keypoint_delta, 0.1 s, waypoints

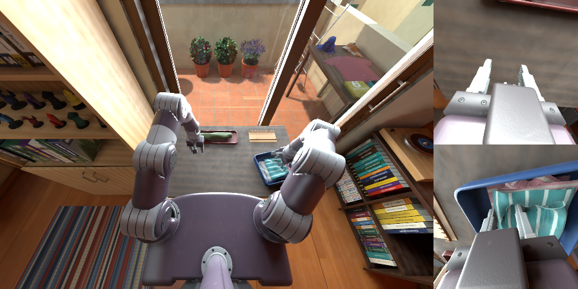R 406 857 419, -4 99 12, 24 13 -96, 38. L -124 789 465, 0 100 0, 100 0 -8, 55. Base. Head 0 57. Camera 895, 0 84 54, 100 0 0

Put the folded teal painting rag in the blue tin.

R501503499500501501500501501 L500500500500500499500500500 B500499500 E499500
